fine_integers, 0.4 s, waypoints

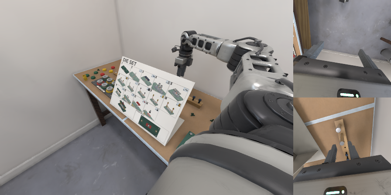R 369 -637 935, -1 0 -100, -1 -100 0, 35. L 449 187 1144, 0 0 -100, 0 100 0, 110. Base. Head -46 40. Camera 99 -61 1266, 53 -55 -64, -72 -70 0
36908,-63729,93477,-31400,84,114,3537,44949,18687,114356,-28,31410,-13,11000,0,0,0,-8000,7003

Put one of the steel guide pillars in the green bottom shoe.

36958,-63634,86338,-31448,-51,35,3538,44952,18683,114354,-27,31411,-12,11000,-7,0,0,-7989,6999
